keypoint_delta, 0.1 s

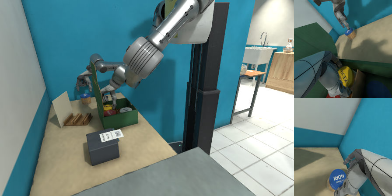R -456 362 1047, -4 98 -17, -95 1 31, 57, tips 10 1 134, 16 101 136, 7 47 80, -11 43 71. L -242 394 832, -4 99 -11, 96 1 -28, 42, tips 12 -10 134, 17 -89 136, 7 -48 68, -11 -47 60. Base. Camera 467, -1 38 92, 100 2 0

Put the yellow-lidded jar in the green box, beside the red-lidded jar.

R500502500504500498496500501t500500500i500500500m500500500r500500500 L500500500486500504514500496t500481498i500518498m500500500r500501500 B500500500
